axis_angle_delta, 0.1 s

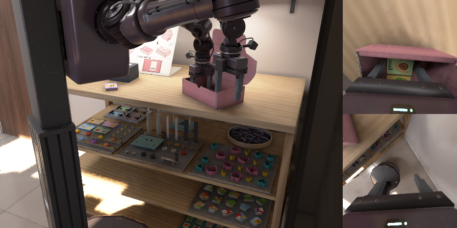R 382 -291 152, 0 1 -100, 0 -100 -1, 79. L 564 66 19, -1 0 -100, 100 0 -1, 79. Base. Camera -309 -1004 506, 51 76 -40, 83 -55 0

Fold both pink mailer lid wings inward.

right position: 1.2 2.1 1.8; rotation: 0.62 -0.74 -0.27 3.8; gripper: 7.4
left position: -0.4 0.0 3.7; rotation: -0.58 -0.80 0.14 0.1
base: 0.0 0.0 0.0
